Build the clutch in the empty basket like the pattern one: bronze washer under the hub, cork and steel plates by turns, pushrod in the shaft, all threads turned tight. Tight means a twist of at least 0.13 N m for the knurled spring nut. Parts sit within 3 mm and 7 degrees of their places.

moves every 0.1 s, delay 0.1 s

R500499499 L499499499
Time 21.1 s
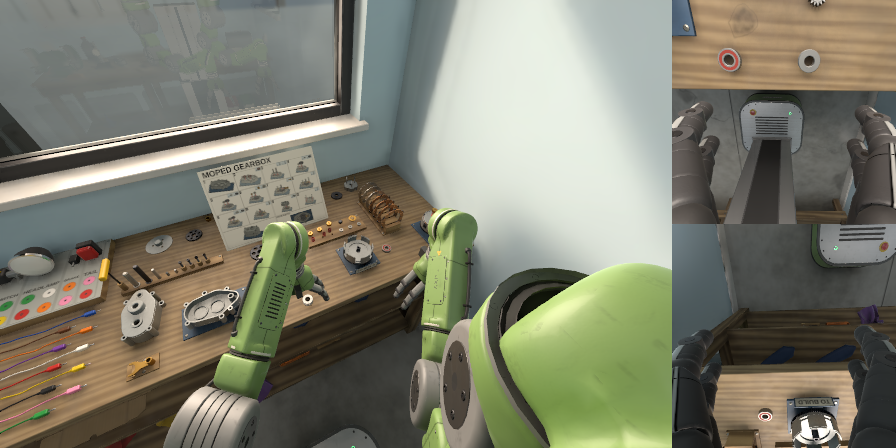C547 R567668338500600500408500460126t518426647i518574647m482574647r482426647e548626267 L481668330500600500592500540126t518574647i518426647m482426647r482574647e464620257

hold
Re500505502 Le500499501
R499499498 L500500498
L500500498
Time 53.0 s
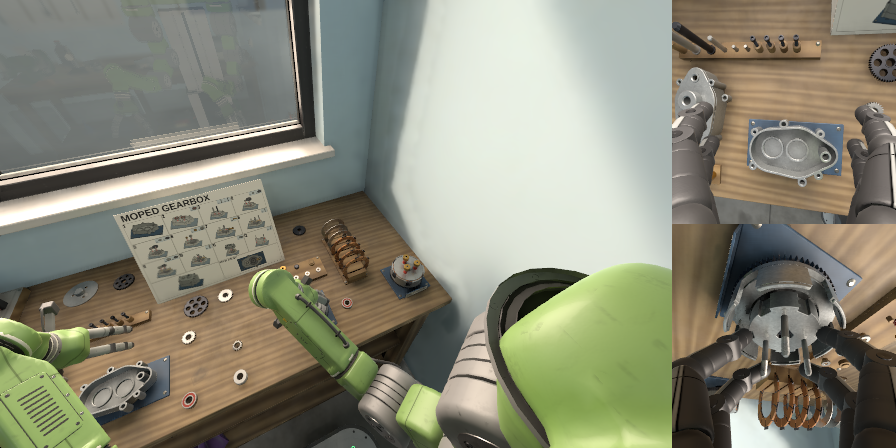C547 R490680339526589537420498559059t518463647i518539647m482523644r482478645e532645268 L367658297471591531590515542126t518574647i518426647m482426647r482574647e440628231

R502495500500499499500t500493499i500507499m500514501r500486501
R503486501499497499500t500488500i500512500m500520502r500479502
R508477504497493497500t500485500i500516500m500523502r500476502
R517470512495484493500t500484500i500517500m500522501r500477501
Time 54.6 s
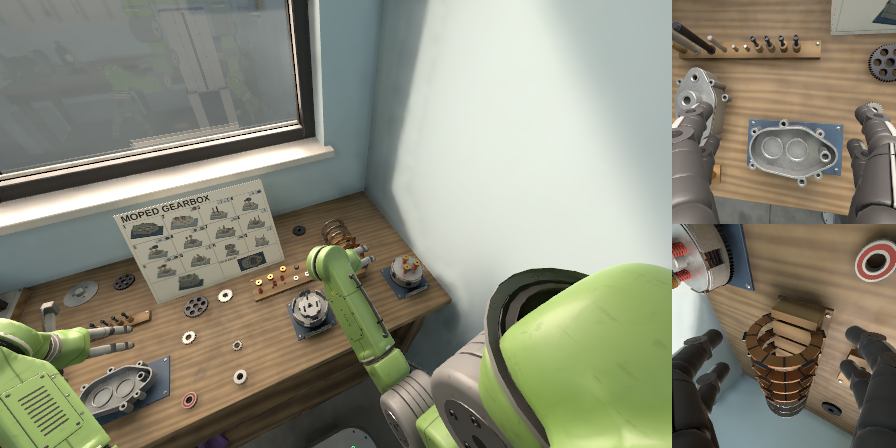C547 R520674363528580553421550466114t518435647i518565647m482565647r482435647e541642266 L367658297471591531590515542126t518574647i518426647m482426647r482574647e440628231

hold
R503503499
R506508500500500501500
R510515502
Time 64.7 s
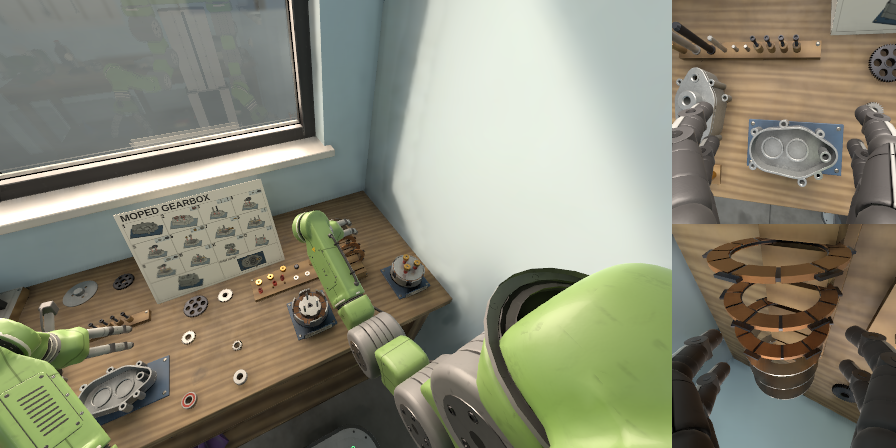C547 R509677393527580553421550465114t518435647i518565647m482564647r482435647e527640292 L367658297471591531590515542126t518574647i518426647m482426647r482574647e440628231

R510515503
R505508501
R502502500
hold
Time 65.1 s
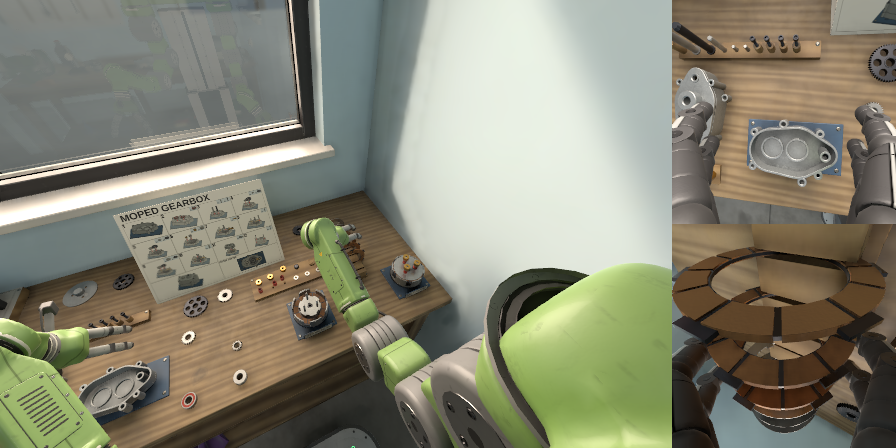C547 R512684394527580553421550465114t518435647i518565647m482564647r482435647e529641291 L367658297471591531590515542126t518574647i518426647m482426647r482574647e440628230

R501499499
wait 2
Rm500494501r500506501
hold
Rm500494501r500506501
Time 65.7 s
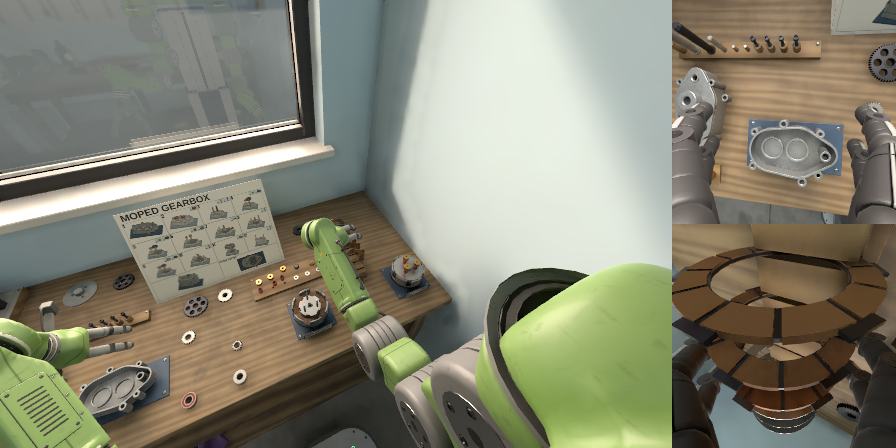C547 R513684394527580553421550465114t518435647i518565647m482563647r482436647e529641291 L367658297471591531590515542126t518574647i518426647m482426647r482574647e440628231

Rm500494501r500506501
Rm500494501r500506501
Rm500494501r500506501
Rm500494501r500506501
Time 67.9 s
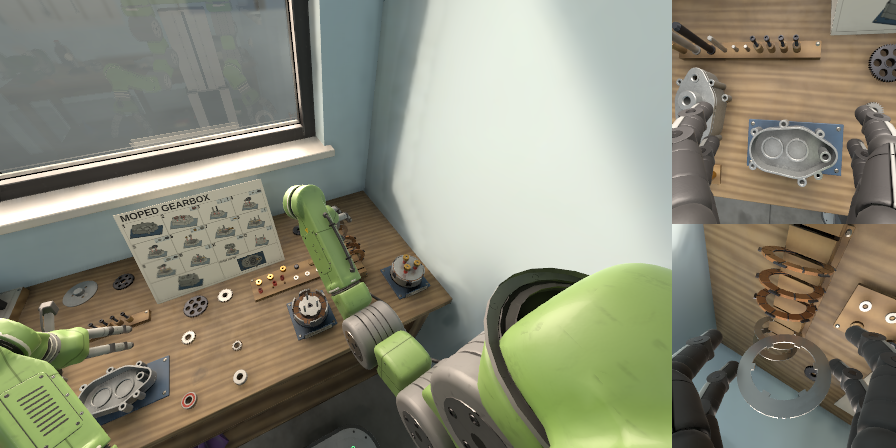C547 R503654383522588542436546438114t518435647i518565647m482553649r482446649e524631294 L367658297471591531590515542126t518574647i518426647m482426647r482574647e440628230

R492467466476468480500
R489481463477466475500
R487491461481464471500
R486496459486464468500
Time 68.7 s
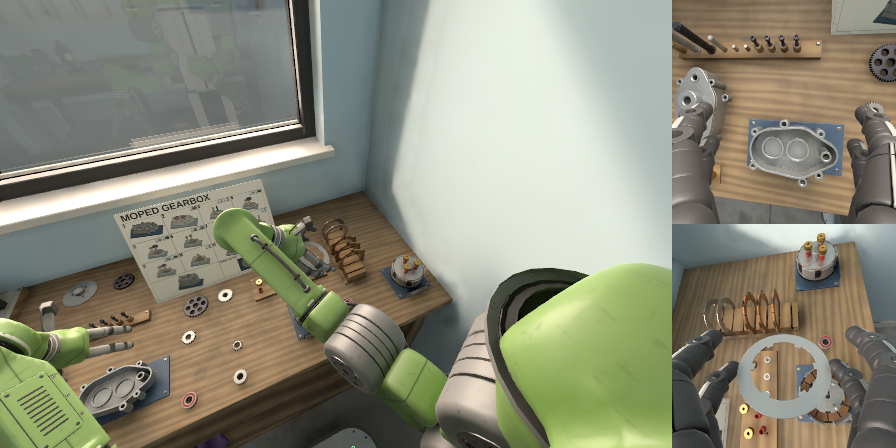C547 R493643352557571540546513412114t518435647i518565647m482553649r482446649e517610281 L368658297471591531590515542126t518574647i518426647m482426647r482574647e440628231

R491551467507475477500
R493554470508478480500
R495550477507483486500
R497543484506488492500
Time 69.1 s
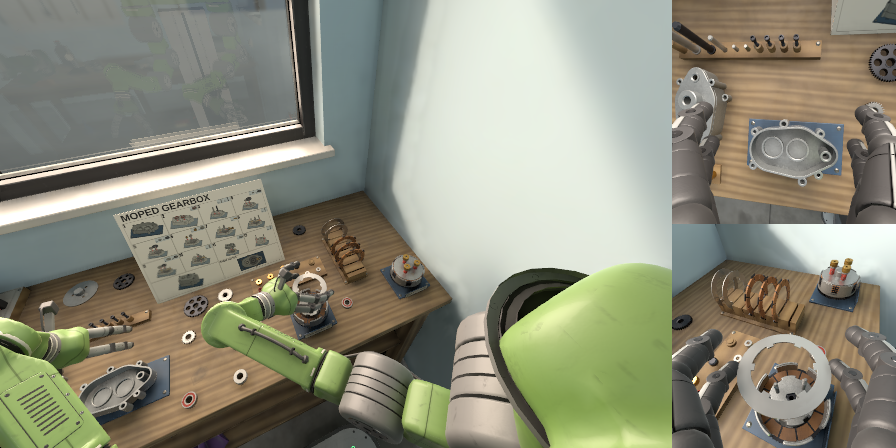C547 R489664339558547567575501434114t518435647i518565647m482553649r482446649e522623268 L367658297471591531590515542126t518574647i518426647m482426647r482574647e440628231

R499529492503494497500
R501516497
R501506499e500507500 Le500499500
hold
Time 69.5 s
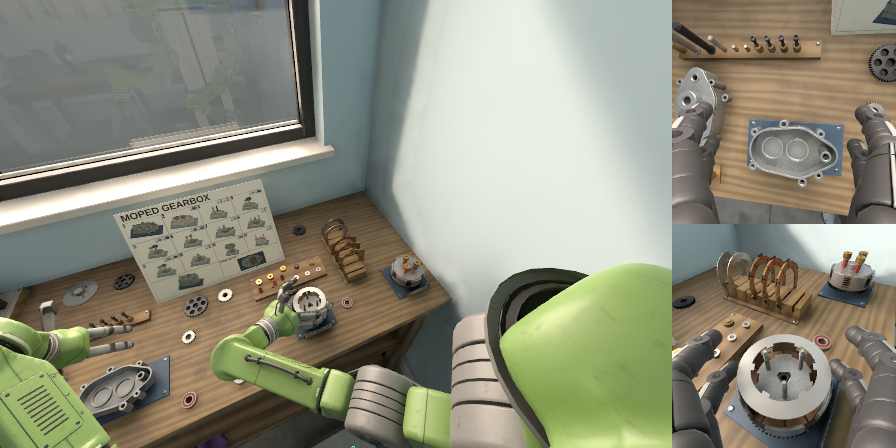C547 R488674336555541573580499440114t518435647i518565647m482553649r482446649e524630265 L367657297471591531590515542126t518574647i518426647m482426647r482574647e440628231

hold
R501499500500500500500
hold
hold
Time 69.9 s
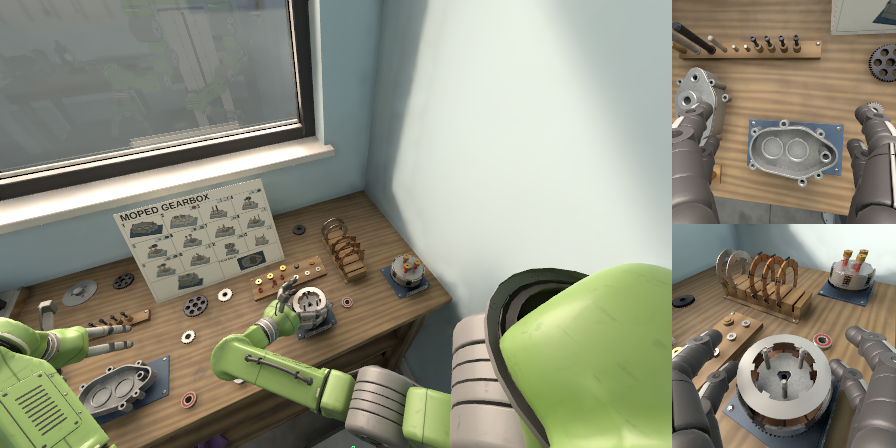C547 R488674337555541573580499440114t518435647i518565647m482553649r482446649e524631265 L367657297471591531590515542126t518574647i518426647m482426647r482574647e440627231

R501500499
R501501499501500499500
R501504499501499499500
R501505499502499499500
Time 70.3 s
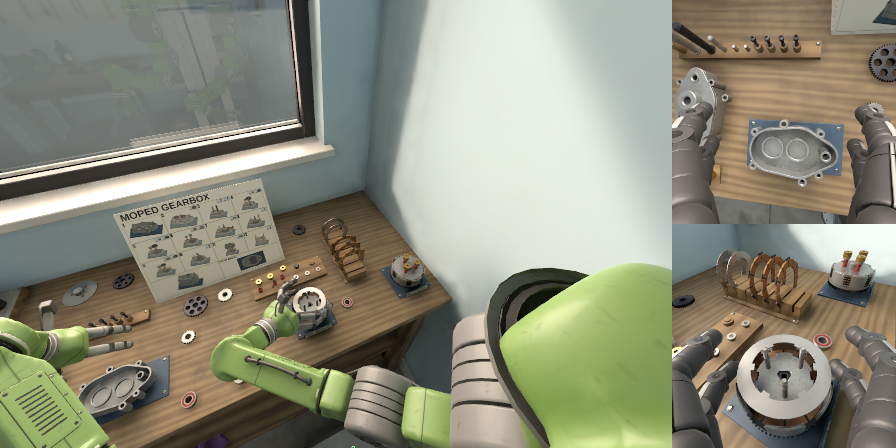C547 R487675337555540574581499441114t518435647i518565647m482553649r482446649e524631265 L367657297471591531590515542126t518574647i518426647m482426647r482574647e440627231

R501505499
R501504499501500499500
hold
hold
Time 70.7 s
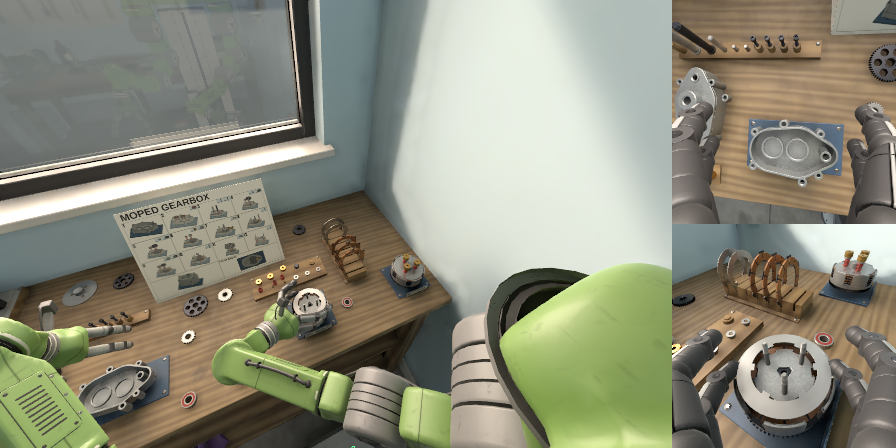C547 R487677336555538574581499441114t518435647i518565647m482553649r482446649e523632265 L367657297471591531590515542126t518574647i518426647m482426647r482574647e440627231

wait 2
R502500500
hold
R502500499
hold
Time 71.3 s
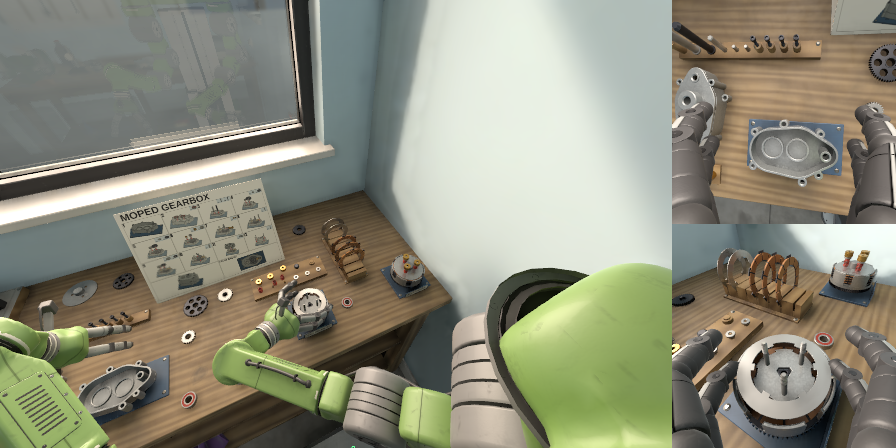C547 R488677337555538574581499441114t518435647i518565647m482553649r482446649e523632265 L367657297471591531590515542126t518574647i518426647m482426647r482574647e440627231

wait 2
Rm500498500r500503500
Rm500500501r500501500
Rt500499500i500501500m500501500r500499500
Rt500498500i500502500m500501500r500498500
R501498500t500497500i500503500m500502500r500498501
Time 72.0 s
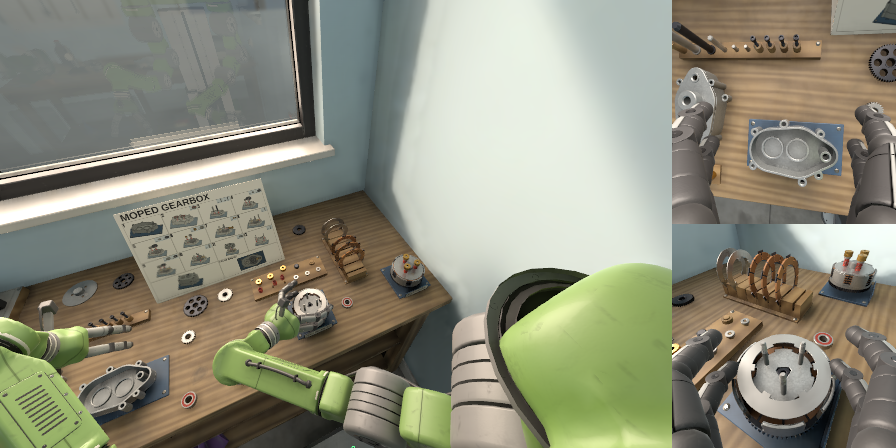C547 R488677336555538574581499441115t518434647i518566647m482554649r482445649e523632265 L367657297471591531590515542126t518574647i518426647m482426647r482574647e440627231

R502495501499501501500i500501500r500498500
R506489506497506505500i500498500m500505500r500497500
R510483512494514511500t500501500m500506499r500495499
R516480520490524520500t500502500m500507498r500494498
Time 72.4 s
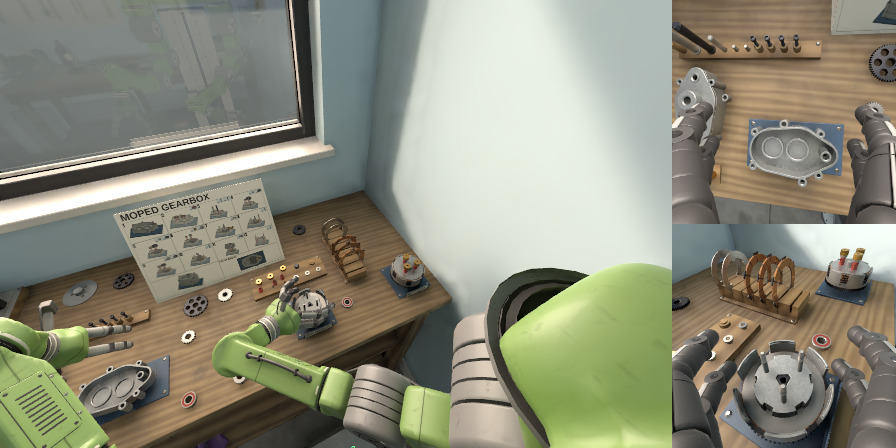C547 R489674338557543570577501436118t518432647i518566647m482558649r482441649e523631266 L367657297471591531590515542126t518574647i518426647m482426647r482574647e440627231

R521480527489531528500t500503500
R524482529492535533500r500497499
R525485528497536534500m500502499
R526490526503536534500
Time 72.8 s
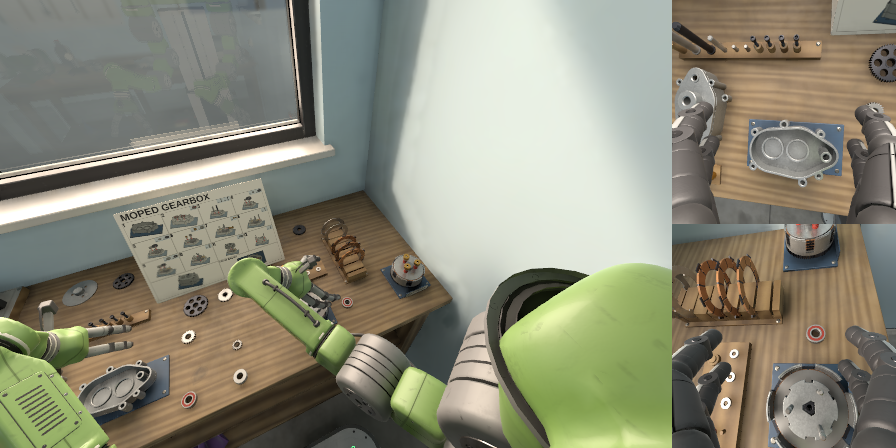C547 R498667348557574536537516408114t518435647i518565647m482564647r482436647e522625275 L367657297471591531590514542126t518574647i518426647m482426647r482574647e440627231

R526495523509536533500
R524499521514536531500
R522502520519535528500r500499499
R520505520524535524500
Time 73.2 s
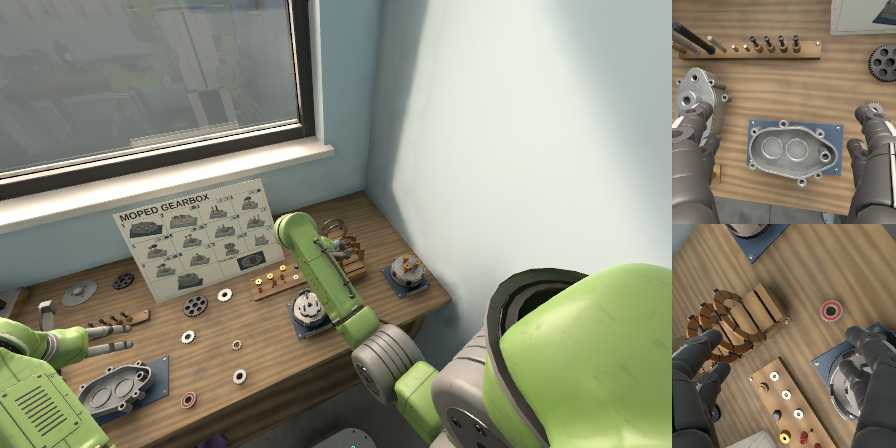C547 R507666358531592525475533409114t518435647i518565647m482565647r482436647e528628281 L367657297471591531590515542126t518574647i518426647m482426647r482574647e440627231

R518506520527535520500
R515507519527532516500
R513509517524528511500e509515484
R511511512517519506500e506509490 Le500498500
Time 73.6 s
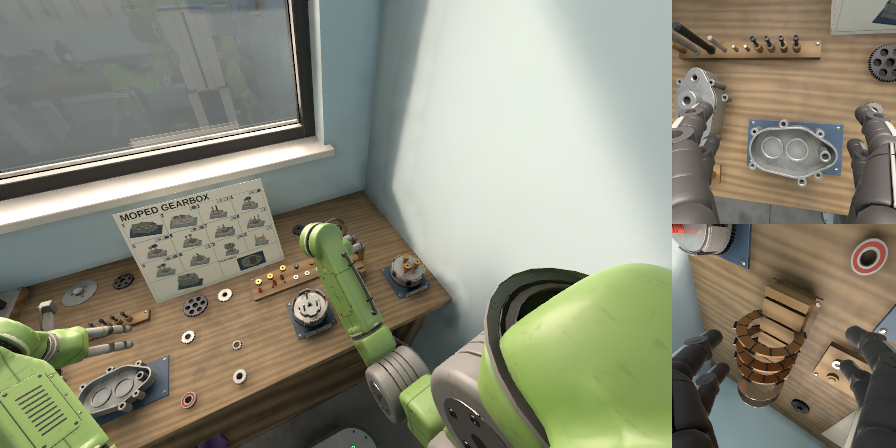C547 R514669367524586546428547449114t518435647i518565647m482565646r482435646e535640276 L367657297471591531590515542126t518574647i518426647m482426647r482574647e440627231

R508510506510510503500
R504505502
hold
hold
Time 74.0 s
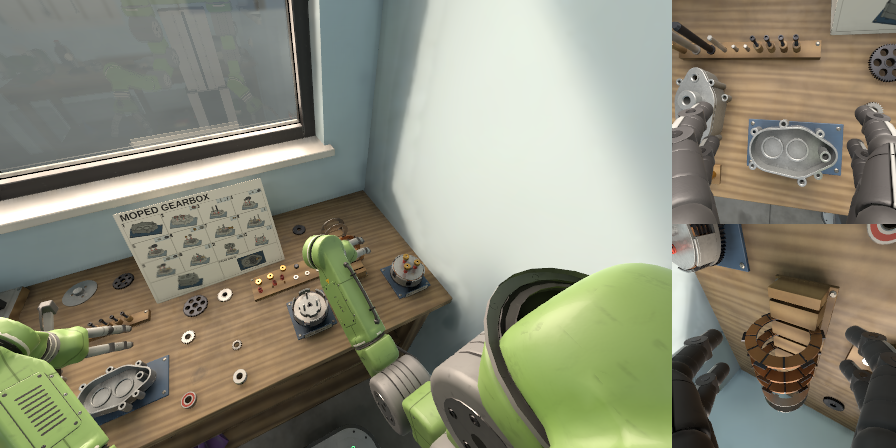C547 R517672370527580553420550466114t518435647i518565647m482565646r482435646e537643272 L367657297471591531590515542126t518574647i518426647m482426647r482574647e440627231

hold
R503503500
R506508501
R510516503
R512521504
R512520504
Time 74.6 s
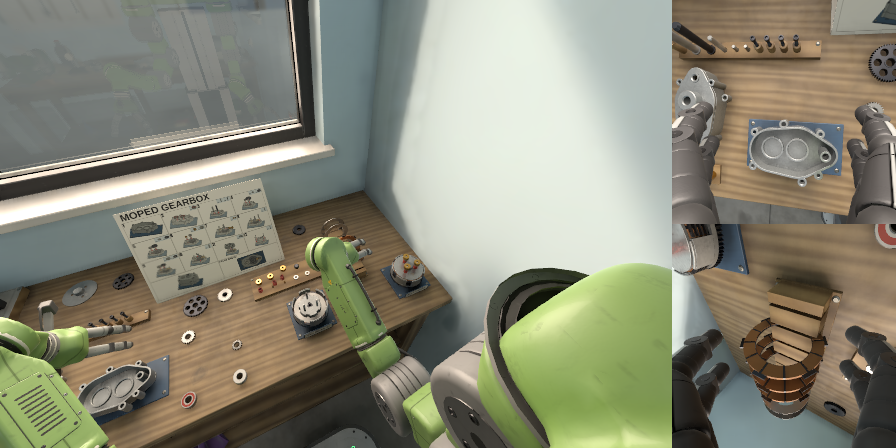C547 R519677371528580553420550465114t518435647i518565647m482565646r482435646e538645272 L367657297471591531590515542126t518574647i518426647m482426647r482574647e440627231

R509515503
R506508502
R502502500
hold
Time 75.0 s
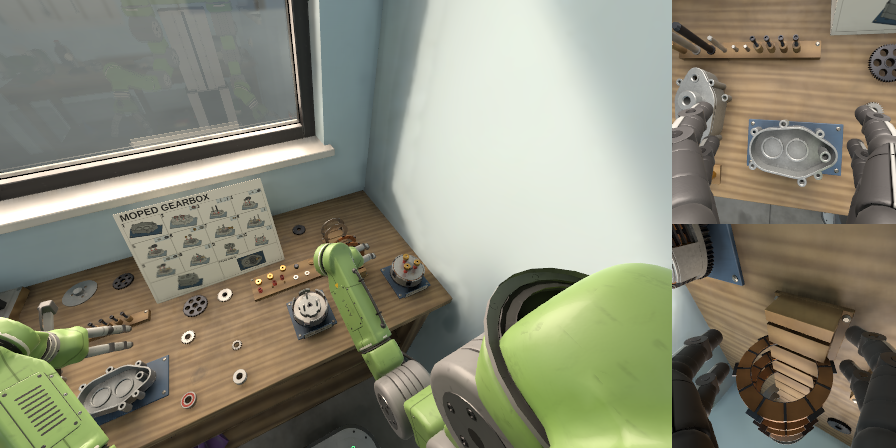C547 R522683372527580553420550465114t518435647i518565647m482565646r482435646e539646271 L367657297471591531590515542126t518574647i518426647m482426647r482574647e440627231

hold
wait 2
Rm500494501r500506501
hold
Rm500494501r500506501
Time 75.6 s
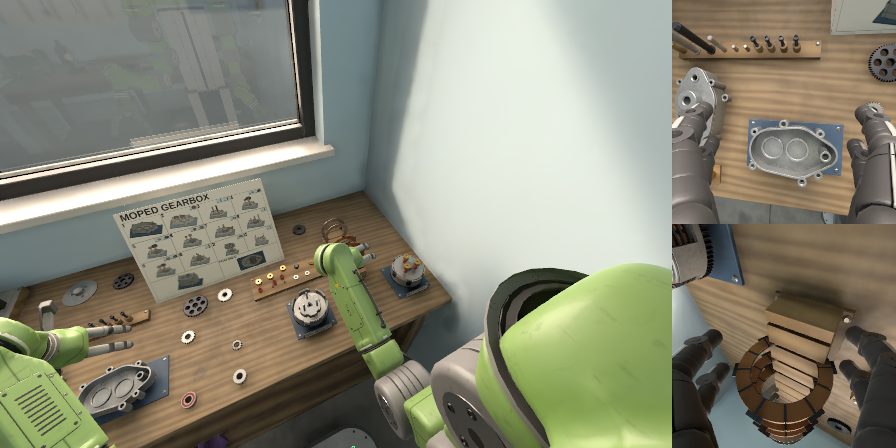C547 R522683372527580553420550465114t518435647i518565647m482564647r482436646e539646271 L367657297471591531590515542126t518574647i518426647m482426647r482574647e440627231

Rm500494501r500506501
Rm500494501r500506501
Rm500494501r500506501
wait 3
R499497499
R498493498
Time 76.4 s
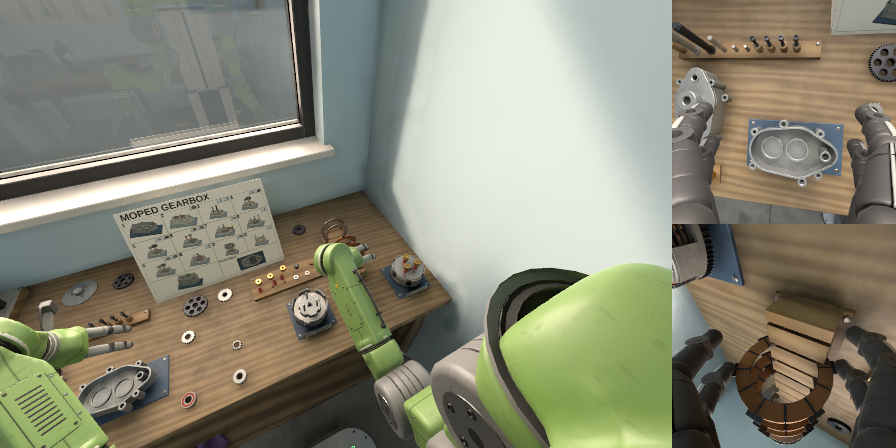C547 R522683372527580553420550465114t518435647i518565647m482559648r482441647e539646271 L367657297471591531590515542126t518574647i518426647m482426647r482574647e440627231

R495488497
R492484495
R491481495
R491481495
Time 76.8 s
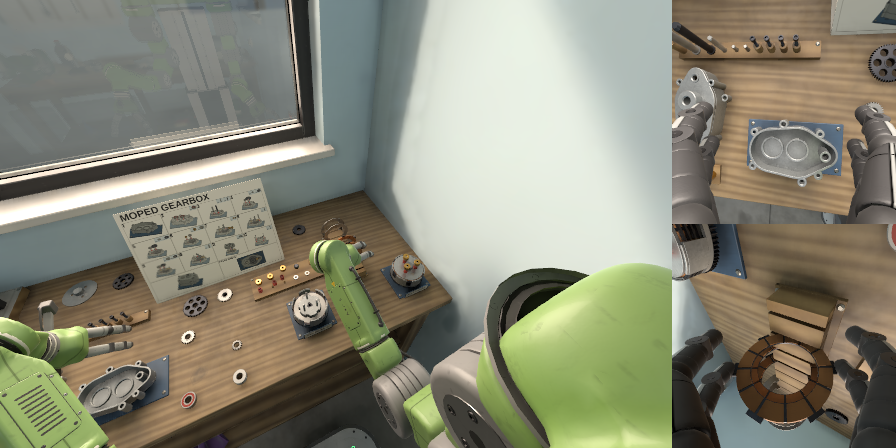C547 R520678371527580553420550466114t518435647i518565647m482559648r482441647e538645271 L367657297471591531590515542126t518574647i518426647m482426647r482574647e440627231

R490481494498498499500
R490483492495495498500
R490485488488486495500
R489489484480477492500
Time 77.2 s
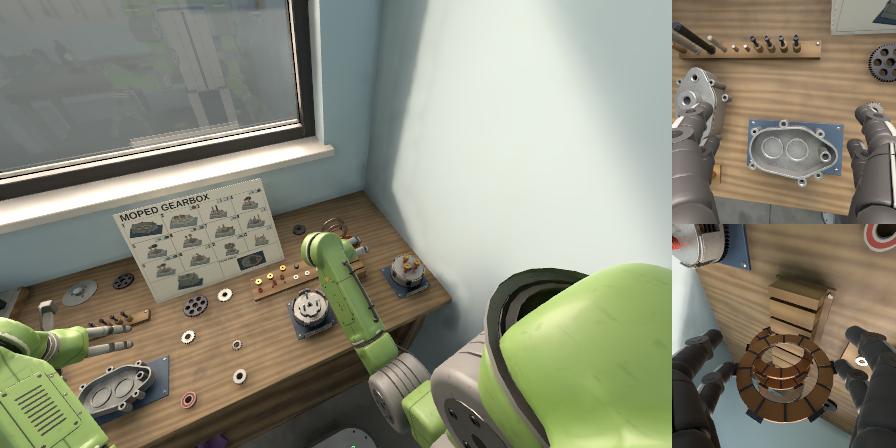C547 R515670368526582550424550458114t518435647i518565647m482559648r482441647e536642273 L367657297471591531590515542126t518574647i518426647m482426647r482574647e440627231

R487491481474470487500
R485493480472467482500
R482494479475465477500
R480495478478464474500
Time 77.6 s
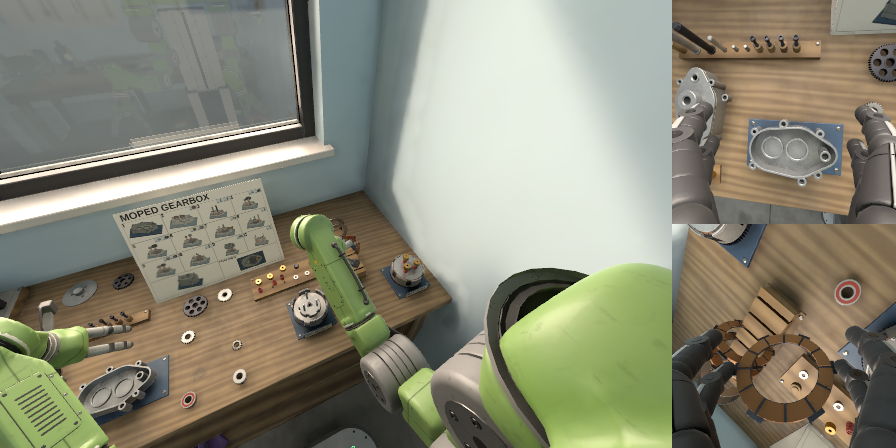C547 R509667360528592529462538416114t518435647i518565647m482559648r482441647e532634279 L367657297471591531590515542126t518574647i518426647m482426647r482574647e440627231

R478496477483465470500
R477497475488464468500
R476500473494464466500
R477502471500464466500
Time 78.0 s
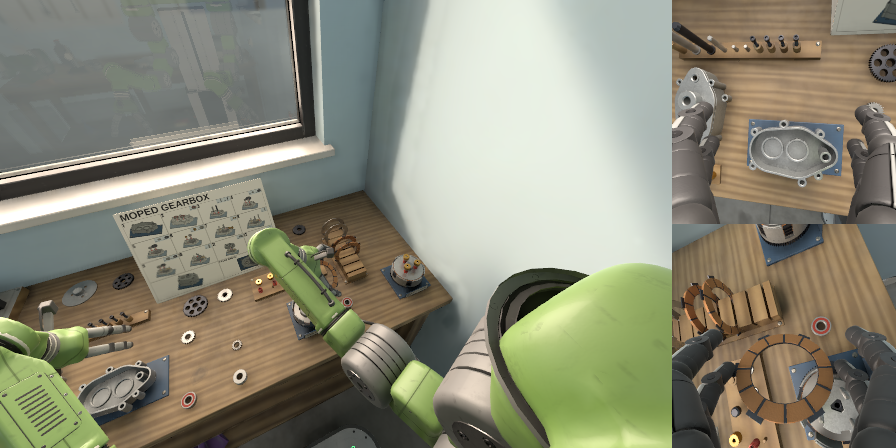C547 R500666350552580530524520405114t518435647i518565647m482559648r482441647e524624279 L368657297471591531590515542126t518574647i518426647m482426647r482574647e441627230

R477504471506465467500
R479507471510467469500
R484513476510473476500
R490518483508481485500
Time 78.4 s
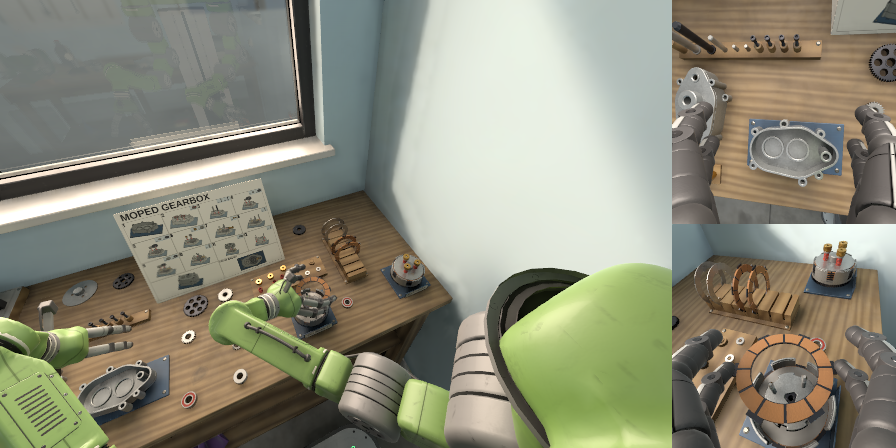C547 R490667340560547565572504431114t518435647i518565647m482559648r482441647e522627269 L368657297471591531590515542126t518574647i518426647m482426647r482574647e441627231

R495517491505490493500
R499514497
R501507500500500500500
R502503500
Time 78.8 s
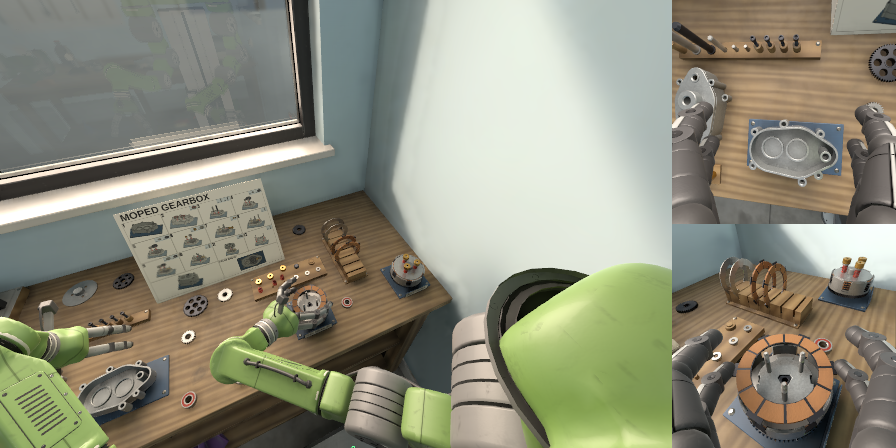C547 R488674337555537575581500441114t518435647i518565647m482559648r482441647e524631265 L367657297471591531590515542126t518574647i518426647m482426647r482574647e440627231

hold
hold
R502500499
R502502499
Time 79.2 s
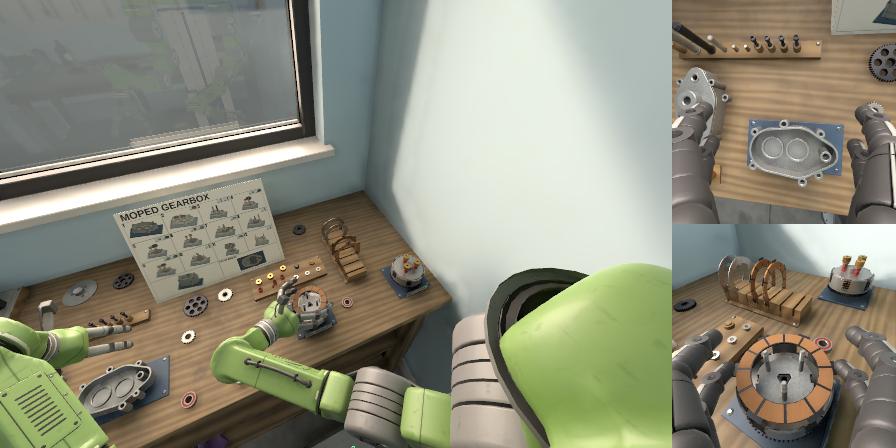C547 R488674337555537574580499440114t518435647i518565647m482559648r482441647e524632265 L367657297471591531590515542126t518574647i518426647m482426647r482574647e440627231

R501504499499500501500
R501505500
R501506500499500501500
R501507499
